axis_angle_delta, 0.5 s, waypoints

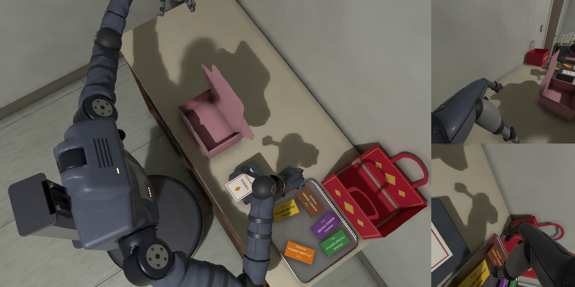R 573 -178 891, 19 -35 -92, 90 43 2, 63, tips 15 7 124, 24 86 126, 7 86 126, -10 40 66, -21 39 59. L 463 570 1029, -8 -59 -81, -91 37 -18, 96, tips 15 12 123, 23 -106 124, 6 -106 125, -10 -40 66, -21 -39 59. Base. Camera 235 -282 2054, 13 29 -95, 91 -41 0

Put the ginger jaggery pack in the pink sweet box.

right position: 6.3 -7.3 -4.9; rotation: -0.03 -0.03 -1.00 15.8; gripper: 6.3; thumb: 0.0 0.0 0.0; index: 0.0 0.0 0.0; middle: 0.0 0.0 0.0; ring: 0.0 0.0 0.0; little: 0.0 0.0 0.0
left position: 0.0 0.0 0.0; thumb: 0.0 0.0 0.0; index: 0.0 0.0 0.0; middle: 0.0 0.0 0.0; ring: 0.0 0.0 0.0; little: 0.0 0.0 0.0
base: 0.0 0.0 0.0
